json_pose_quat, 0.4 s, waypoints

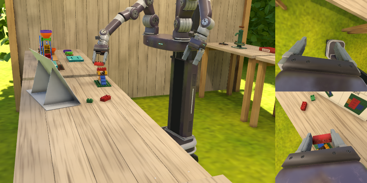R 580 -35 169, 44 51 -74, 76 -65 1, 62. L 262 495 244, 37 -13 -92, -10 -99 10, 94. Base. Camera 1393 1695 543, -52 -80 -29, -84 54 3
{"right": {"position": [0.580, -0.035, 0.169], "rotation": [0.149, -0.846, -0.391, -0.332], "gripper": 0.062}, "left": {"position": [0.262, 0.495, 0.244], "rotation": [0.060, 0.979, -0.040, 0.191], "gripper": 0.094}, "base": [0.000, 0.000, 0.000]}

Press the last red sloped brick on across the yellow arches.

{"right": {"position": [0.580, -0.036, 0.169], "rotation": [0.148, -0.846, -0.391, -0.331], "gripper": 0.052}, "base": [-0.012, -0.057, -0.006]}
